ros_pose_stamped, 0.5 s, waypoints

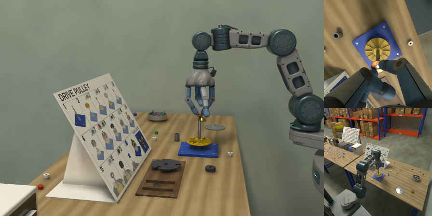R 600 5 166, -1 0 -100, -38 93 1, 68, tips 0 29 121, 15 0 160, 0 116 144, -13 0 159. Base. Camera 362 1422 473, 26 -94 -21, -96 -27 1
pose: {position: {x: 0.5999, y: 0.0046, z: 0.1656}, orientation: {x: 0.193, y: -0.981, z: -0.003, w: 0.003}}
gripper: {position: 0.0680}
thumb: {thumb_x: 0.0000, thumb_y: 0.0287, thumb_z: 0.1206}
index: {index_x: 0.0149, index_y: 0.0000, index_z: 0.1597}
middle: {middle_x: 0.0000, middle_y: 0.1157, middle_z: 0.1444}
ring: {ring_x: -0.0134, ring_y: 0.0000, ring_z: 0.1590}
base: {forward: 0.0000, left: 0.0000, turn_left: 0.000}

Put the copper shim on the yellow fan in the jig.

pose: {position: {x: 0.5999, y: 0.0048, z: 0.1525}, orientation: {x: 0.191, y: -0.981, z: 0.001, w: 0.001}}
gripper: {position: 0.0681}
thumb: {thumb_x: 0.0000, thumb_y: 0.0288, thumb_z: 0.1206}
index: {index_x: 0.0051, index_y: 0.0000, index_z: 0.1553}
middle: {middle_x: 0.0000, middle_y: 0.1153, middle_z: 0.1445}
ring: {ring_x: -0.0039, ring_y: 0.0000, ring_z: 0.1548}
